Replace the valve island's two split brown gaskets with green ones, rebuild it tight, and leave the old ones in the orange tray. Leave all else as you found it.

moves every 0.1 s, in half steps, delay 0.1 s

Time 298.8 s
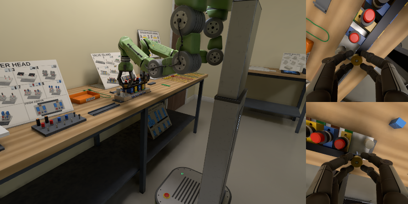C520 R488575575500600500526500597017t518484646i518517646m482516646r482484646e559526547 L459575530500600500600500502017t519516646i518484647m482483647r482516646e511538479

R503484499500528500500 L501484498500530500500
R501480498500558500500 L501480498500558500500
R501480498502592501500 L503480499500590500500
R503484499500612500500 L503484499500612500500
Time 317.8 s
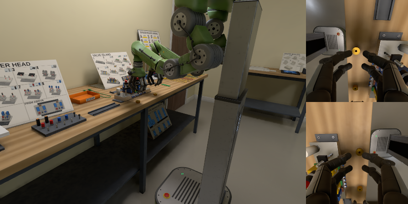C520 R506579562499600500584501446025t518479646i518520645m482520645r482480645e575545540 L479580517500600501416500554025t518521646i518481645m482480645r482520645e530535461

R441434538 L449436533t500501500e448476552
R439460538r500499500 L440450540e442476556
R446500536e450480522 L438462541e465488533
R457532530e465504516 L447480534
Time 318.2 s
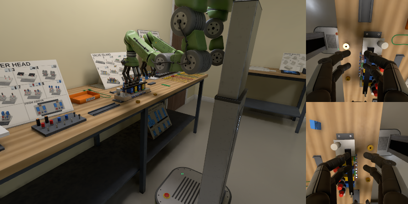C520 R493565571501600499584499446032t518476647i518524646m482524646r482476647e562530546 L467565525501600500416501554032t518524647i518476647m482477647r482524647e519530472

R477554514e484524508 L461512525e474494522
R495560502t500503500i500498500m500497500r500503500e497520501 L477542514e482520517
R503546499t500503499i500496499m500496499r500504499e508508497 L491556505e497534503
R503530497t500508498i500489497m500489497r500511497e505502498 L500558500t500497500i500503500m500502500r500497500e503534497
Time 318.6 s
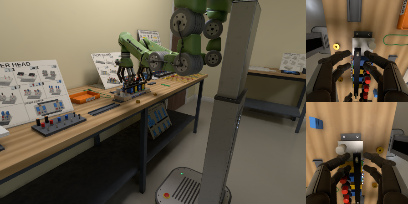C520 R488576574501600499584499446029t518478647i518523646m482522646r482478646e558531548 L459570530501600499416501554032t518524647i518476647m482477647r482524647e512528478

R501514498t500504500i500496500m500496500r500504500 L503544499t500495499i500506499m500506499r500494499
Rt500503501i500498501m500498501r500502501 L503530499t500498500i500502500m500502500r500498500
Rt500500501i500499500m500499500r500502500 Lt500495498i500507498m500507498r500493498
R503502499t500507497i500488495m500488495r500512495 L502504501t500501500i500499500m500499500r500501500
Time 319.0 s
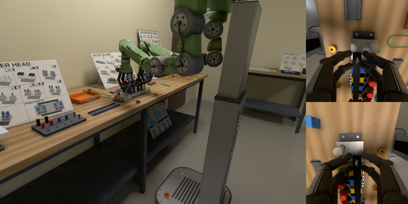C520 R488578574500600500584500446021t518482646i518518646m482518646r482482646e559532547 L459578530501600500416501554025t518521646i518480646m482480646r482520646e512534477

Rt500513494i500479491m500479491r500521491 Lm500498501
Rt500514493i500478490m500478490r500522490 Lt500500501i500498501m500498501r500502501
Rt500513494i500479491 Lt500497501i500499501r500501501
Lt500496500r500501500
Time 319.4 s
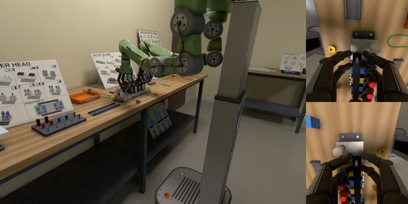C520 R488579574500600500584500446017t518484645i518516645m482516645r482483645e559532547 L459579530501600500416500554025t518520646i518480646m482479647r482520646e512534477

Lt500495500i500499500
Lt500495500
Lt500497499i500506499m500505499r500495499
Lt500491496i500516495m500515495r500485496
L503500497t500485492i500523490m500523490r500477491
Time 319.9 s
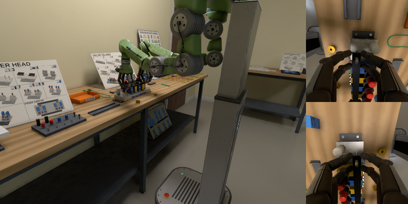C520 R488579574500600500584500446017t518484645i518516645m482516645r482483645e559532547 L459579530500600500416500554021t518516647i518479647m482480647r482521646e512534477

Lt500483492i500522490m500522490r500480491
Lm500521491
Lt500484493
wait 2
R503488499 L501488498
R503478499 L501478498
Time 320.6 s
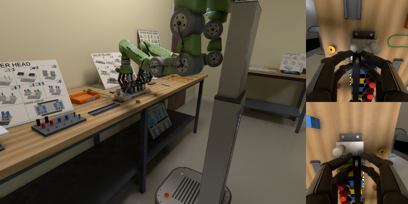C520 R488579574500600500584500446017t518484645i518516645m482516645r482483645e559532547 L459579530500600500416500554016t518515646i518483646m482483645r482515645e512534477

R503464499 L501462498
R503454499 L503454497
R503456499 L501456498
R503468499 L503468499
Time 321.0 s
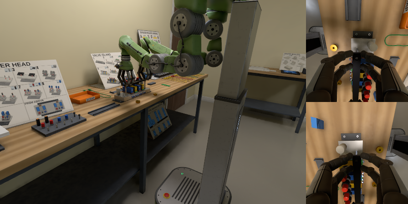C520 R488573574500600500584500446017t518484645i518516645m482516645r482483645e558528548 L459573530500600500416500554016t518515646i518483646m482483645r482515645e512530478

R508486497e500498500 L509486495
R514500493e508514497 L515502491e503498497
R522506488e505510498 L521506487e514506488
R525502487 L526502485
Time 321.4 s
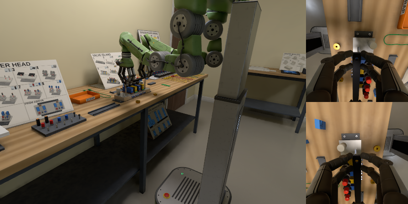C520 R489568574500600500584500446016t518483645i518516645m482516645r482483645e559527547 L460568530500600500416500554016t518515646i518483646m482483645r482515645e513528477

R527500483 L527500483
R527500483 L527500483
R526500485 L524500484
R526500485 L524500484
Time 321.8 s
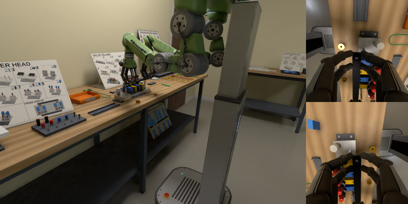C520 R495569570500600500584500446016t518483645i518516645m482516645r482483645e564529545 L466569526500600500416500554016t518515646i518483646m482483645r482515645e517529473

R529502482 L530502480
R535506478e524532488 L535506478e514500488
R544524473 L544524473
R547544470 L548544468
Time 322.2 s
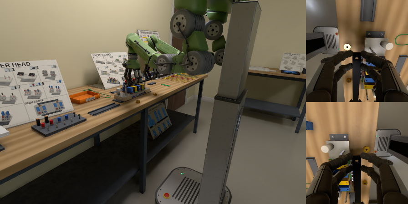C520 R501570567500600500584500446016t518483645i518516645m482516645r482483645e570532543 L472570523500600500416500554016t518515646i518483646m482483645r482515645e522531469

R539566475 L539564473
R526576485e531544489 L524574484e512524486
R511578494 L511578494
R505568498 L505570498
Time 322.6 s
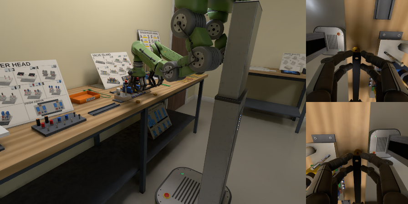C520 R508580562500600500584500446016t518483645i518516645m482516645r482483645e579542539 L480580518500600500416500554016t518515646i518483646m482483645r482515645e529538462

R503546499 L503546499
R501526498t500510496i500485494m500484494r500517493 L501526498t500488495i500516494m500516494r500485494
R503512499t500503499i500495498m500494498r500506498 L501512498t500496498i500506498m500506498r500495498
R503504499t500499500i500501500m500501500r500499500 L503504499t500501500i500499500m500499500r500501500
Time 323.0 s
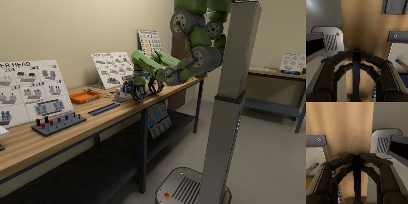C520 R509594561500600499584500446017t518483645i518516645m482516645r482483645e580548539 L480594517501600500416501554017t518515646i518483646m482483645r482515645e530543460

Rt500499500i500501500m500501500r500499500 Lt500501500i500499500m500499500r500501500
Rt500499500i500501500m500502500r500499500 Lt500501500i500498500m500499500r500501500
Rt500498500i500502500m500502500r500498500 Lt500502500i500498500m500498500r500502500
Rt500496500i500503500m500503500r500497500 Lt500507500i500495500m500495500r500506500e499528502
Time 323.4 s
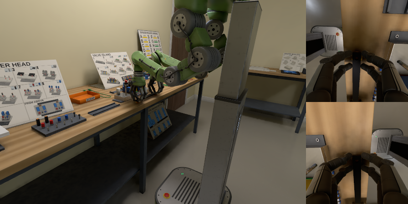C520 R509594561500600500584500446021t518481646i518518645m482518645r482481646e580548539 L480594517501600500416500554022t518518646i518480646m482481646r482518645e530543460

Rt500497500i500503500 Li500495500m500494500r500506501e499528502
Rt500498500i500504500m500503500r500497500 Lm500496500
Rt500498501i500503501m500504501r500497501 Lr500503501
Ri500503501
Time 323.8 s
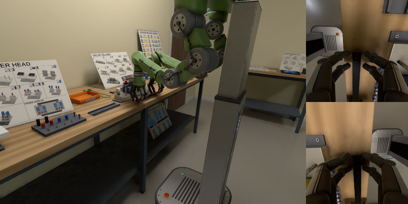C520 R509594561500600500584500446029t518478646i518522645m482521646r482478646e580548538 L480594517500600500416500554033t518524646i518476646m482475646r482523646e530546460

Rt500498501r500498501
Rt500499500
Ri500501500m500501500r500499500
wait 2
L503488499
L503476499t500504500i500497500m500497500r500504500
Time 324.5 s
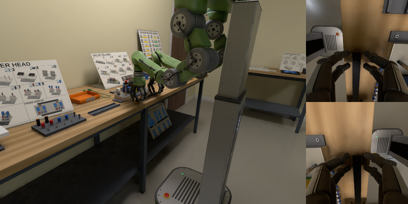C520 R509594561500600500584500446033t518475647i518525646m482525646r482475647e580548538 L480594517500600500416500554033t518524646i518475646m482475646r482525646e530546460

L501456498t500509500i500491500m500491500r500509500
L500438500500494500500t500514500i500486500m500486500r500514500
L495428507500472500500t500516500i500483500m500483500r500517500
L491430516500446500500t500517500i500482500m500482500r500518500
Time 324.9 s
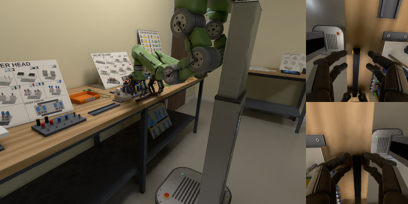C520 R509594561500600500584500446033t518475647i518525646m482525646r482475647e580548538 L480584517500600500413500550056t518536646i518465646m482465646r482535647e530542461

L486448524500424500500t500512500
L482470527498408499500m500493500
L481480531498398499500i500497500
L480480533500392500500e473490534
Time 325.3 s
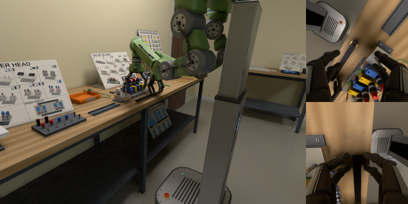C520 R509594561500600500584500446033t518475647i518525646m482525646r482475647e580548539 L477574523500600500400500492085t518551646i518450646m482450646r482550647e525538467

L481480531500392500500e474480532
Re500500500 L481480531499392497500e474474532
L481480531494392493500
L479480530491394485500
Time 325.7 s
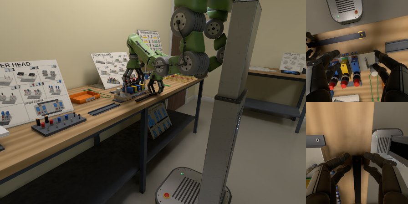C520 R509594561500600500584500446033t518475647i518525646m482525646r482475647e581548538 L472570530502600499437500423086t518551646i518449646m482450646r482550647e519534474

L476480531493396475500
L475480529498396469500
L477480525503398467500
L479480524509398467500
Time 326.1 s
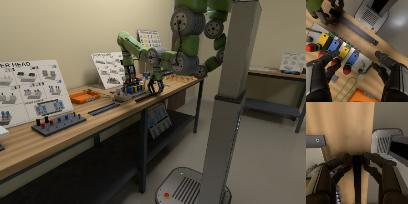C520 R509594562500600500584500446033t518475647i518525646m482525646r482475647e581548538 L467566537522597502510500401086t518551646i518449646m482450646r482550647e508524482

L483482521514402471500e475534481
L483490519517412475500
L487518516518426482500
Re497496501 L491546511516442487500e511594472
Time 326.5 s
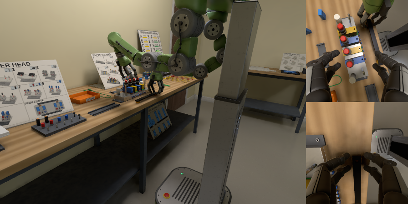C520 R509594561500600500584500446033t518475647i518525646m482525646r482475647e581549538 L463564543531590531571499430086t518551646i518449646m482450646r482550647e502530480

L498566506511466494500
L501568503t500496500i500503500m500503500r500497500
L503552499t500495500i500505500m500505500r500495500
L503532499t500493500i500509500m500509500r500491500
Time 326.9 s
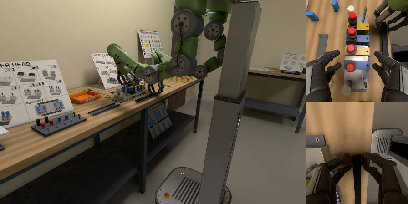C520 R509594561500600500584500446033t518475647i518525646m482525646r482475647e581549538 L462577545527587542584500446082t518549646i518451646m482451646r482549647e505545476

L503516499t500497500i500504500m500504500r500496500
L503504499500500500500t500493500i500505500m500505500r500499500
Li500505500m500501500
Lt500498500i500505500
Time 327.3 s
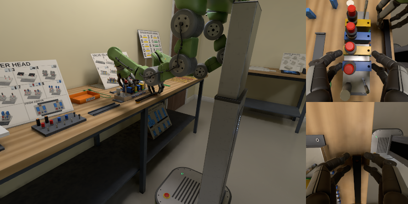C520 R509594561500600500584500446033t518475647i518525646m482525646r482475647e581548538 L462580545527587542584500446068t518541646i518457646m482455646r482545647e505547475

Lt500499500i500502500m500503500r500497500
Lt500496500i500506500m500509500r500491500
Lt500494499i500509499m500512499r500488499
hold
Lt500502500i500497500m500506500r500494500
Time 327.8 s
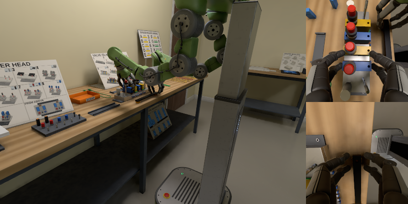C520 R509594561500600500584500446033t518475647i518525646m482525646r482475647e581549538 L462580545527587542584500446056t518536646i518465646m482456646r482544647e505547475

Li500494501r500493500
Lm500508500r500492500
Lm500509500r500490500
Lm500510500r500489500
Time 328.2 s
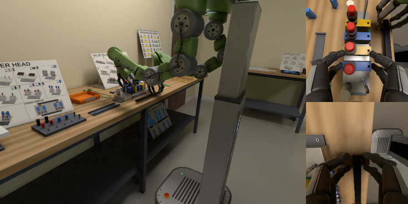C520 R509594561500600500584500446033t518475647i518525646m482525646r482475647e581548538 L462580545527587542584500446060t518538646i518462647m482456647r482544647e505547475

Lm500511500r500488500
R503498499 Lm500512500r500488499
R503490499 L501492498m500513499r500487499
R501480498t500497500i500503500m500503500r500497500 L501480498m500514499r500486499
R501472498503506499500t500491500i500509500m500509500r500491500 L503462499m500515499r500485499
R503468499503516499500t500486500i500514500m500514500r500486500 L501446498m500516498r500484498
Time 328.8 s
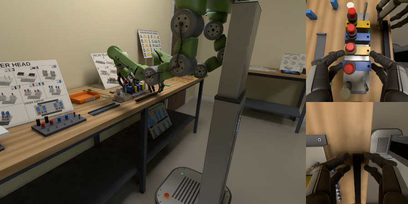C520 R509592561500600500584500446037t518473647i518526646m482526646r482474647e581548538 L462577545527587542584500446060t518538646i518462647m482456647r482544647e505546475

R503460499504540495500t500484500i500517500m500517500r500483500 L495428491m500517498r500483498
R499450497508566492500t500483500i500518500m500518500r500482500e479460504 L483418482m500518498r500482498e487478505
R486444497506584492500t500488500i500513500m500513500 L464432468m500519498r500481498
R476446496502594494500 L444458453r500480497
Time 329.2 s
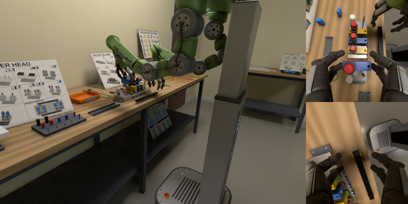C520 R509582561504600503559500419077t518453647i518546647m482546647r482454647e578542539 L460562542526587543584501446060t518538646i518462647m482457647r482543647e502541476

R455452494500602500500 L431492441m500520497
R440460493500606504500 L428518438m500521497r500479497
R432466491500606506500 L434546440m500522497r500478497e472492478
R430468491500606504500 L440564445m500523496r500477496e476502479
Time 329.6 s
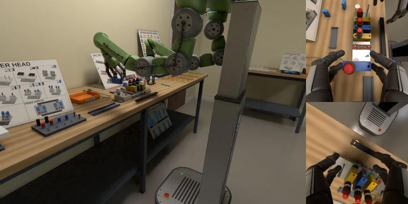C520 R498573560505600500487500401085t518449647i518550647m482550647r482450647e567535541 L445563530528586542584500446060t518538646i518462647m482457647r482543647e494535473

R430468491494606493500 L455584458m500524496r500476496
R431470493483604482500 L470592473m500525496
R432470496473602480500 L486584486m500526495r500475495
R438474498466598482500 L496568494r500474495
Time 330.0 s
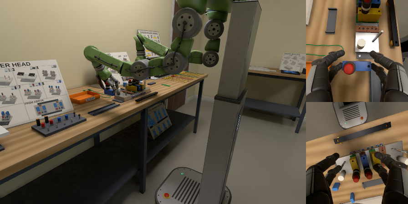C520 R484567558509599491426500432086t518449647i518551647m482551647r482450647e551525545 L436579522528586542584499445060t518538646i518462647m482457647r482543647e490539470

R450482501465590490500 L502546501m500527495r500473495
R465494501468584498500e490530535 L506524502t500505501i500495500m500524496r500477496e502508501
R483516499473582502500 L506508500t500510500i500490500m500518497r500482497
R494534500479580504500e540596508 Lt500514500i500486500m500512499r500488499e497498501
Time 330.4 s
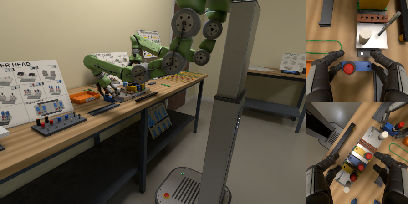C520 R471564557500592461400501502086t518449647i518551647m482551647r482450647e541523554 L435590522528586542584500446066t518541647i518460647m482457647r482543647e491543469

R502546501484574507500 Lt500510500m500511499r500490499
R504546500488566508500 Lm500509500r500492500
R504542500493542506500 Lm500507500r500493500
R504538500497518503500t500504500i500497500m500497500r500502500 L503500499m500505500r500495500
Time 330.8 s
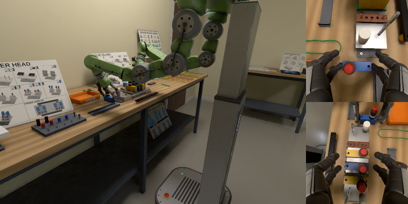C520 R470572557477587457412500547086t518449647i518551647m482551647r482450647e551542553 L435590522527587542584500446089t518553647i518448647m482456647r482544647e491543469

R503532499t500505500i500496500m500496500r500504500 Lm500504500r500496500
R503524499500502500500t500507500i500491500m500491500r500508500 Lm500502500r500498500
R502514501t500503500i500496500m500496500r500503500 Lm500501500r500499500
Rt500507500i500495500m500495500r500505500 Lm500499500r500501500
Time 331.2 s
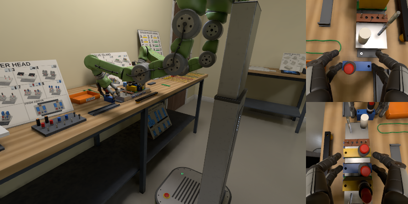C520 R470580557473587458416500554073t518455647i518545647m482545647r482455647e554548552 L435590522527587542584500446090t518553647i518447647m482456647r482545647e491543469

Ri500495500m500501500r500500499 Lm500497500r500503500
R503498499t500502500i500495500m500501500r500500499 Lm500496500r500504500
Rt500501500i500498500m500497500r500502500 Lm500495500r500506500
Rt500504499i500494499m500491499r500508500 Lm500495500r500505500
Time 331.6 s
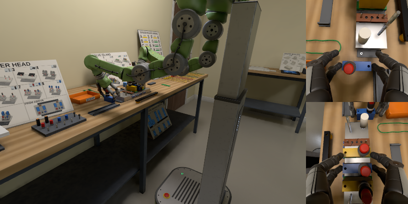C520 R470580557473587458416500554064t518460647i518540647m482546647r482455646e554548552 L435591522527587542584500446090t518553647i518447647m482453647r482547647e491543469

Rt500507499i500491499m500487499r500512500 Lm500496500r500504500
hold
Rt500497501i500503501m500494501r500506501
Ri500506501m500493500r500506500
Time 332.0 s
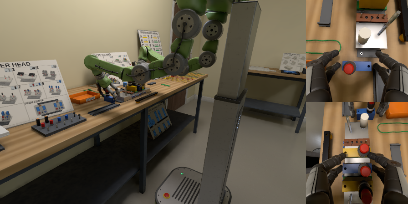C520 R470580557473587458416500554050t518466646i518532646m482544646r482456646e554548552 L435591522527587542584500446090t518553647i518447647m482448647r482552647e491543469

Rm500492500r500508500
Rt500499500m500490500r500509500
Rm500489500r500510500
Rm500488499r500511499
R503498499m500487499r500512499 L502496501
R503490499m500486499r500513499 L502488501
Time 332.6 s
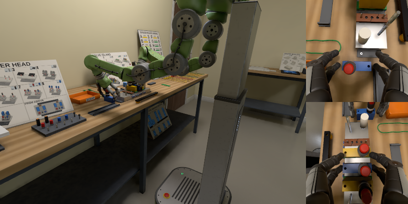C520 R470580557473587458416500554061t518461647i518538647m482544647r482456647e554548552 L435591522527587542584500446090t518553647i518447647m482448647r482553647e491543469

R503478499m500485499r500513499 L503476499t500502500i500498500m500497500r500502500
R502460501m500484498r500514498 L504456500t500504500i500496500m500495500r500504500
R503444499m500483498r500515498 L504434502499500502500i500496500
R503426499m500482498r500516498 L508414506497500503500
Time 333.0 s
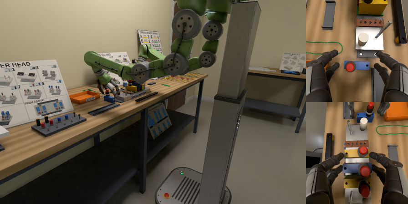C520 R470574557473587458416500554061t518461647i518538647m482544647r482456647e554546552 L435584522527587542584500446095t518556647i518445647m482444647r482555647e491541469

R506416502r500517498 L517402511495500502500
R513420516m500481497r500518498 L533402525495500502500
R522436531m500480497r500519497 L549416540494502504500
R532462548m500479497r500520497e497474512 L564446555492502503500e531472526
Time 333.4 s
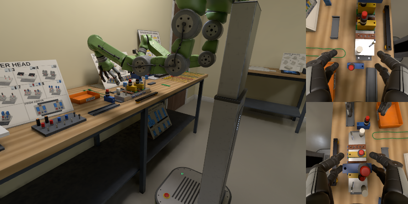C520 R471558559473587458416500554061t518461647i518538647m482543647r482456647e551539554 L440564525524589539584501446098t518557647i518443647m482443647r482556647e492534471

R542484561m500479497r500521497 L577480564493500501500e539494527
R552500578m500478497r500522497e512490514 L580516568495500502500e542524524
R560506590m500477496r500523496 L576546562495500502500
R560506590m500476496r500524496 L560574549495500502500
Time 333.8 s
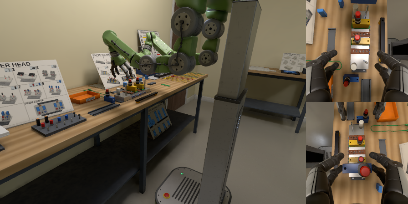C520 R481556573472587458416500554061t518461647i518538647m482543647r482457647e555535559 L455563539522591535584500446098t518557647i518443647m482443647r482556647e500533476

R556506584m500475496 L539590531497500503500
R549518570r500525496e521472524 L520588515
R539532557m500474495r500526496e517488518 L507574503499500502500t500497500i500502500m500502500r500498500
R526552537m500473495r500527495e510516513 L503554497t500495500i500504500m500503500r500497500e505518498
